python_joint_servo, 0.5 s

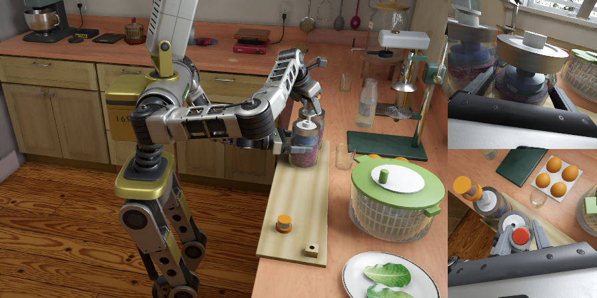R joints 103 18 -82 91 -96 75 36, 510 40 1154, 42 34 -84, 63 -78 0, 37. L joints 22 16 -56 114 -50 -75 -114, 504 76 1008, 99 14 -8, 14 -99 0, 100. Torso joints 448. Base. Camera 333 -1221 1703, -7 87 -49, 100 9 0
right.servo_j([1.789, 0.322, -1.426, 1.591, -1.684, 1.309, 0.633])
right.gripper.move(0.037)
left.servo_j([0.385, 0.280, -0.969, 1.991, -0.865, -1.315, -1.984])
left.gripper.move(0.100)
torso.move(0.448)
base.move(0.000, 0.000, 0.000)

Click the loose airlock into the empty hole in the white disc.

right.servo_j([1.784, 0.201, -1.474, 1.509, -1.717, 1.264, 0.679])
right.gripper.move(0.027)
left.servo_j([0.385, 0.280, -0.968, 1.992, -0.860, -1.315, -1.987])
left.gripper.move(0.090)
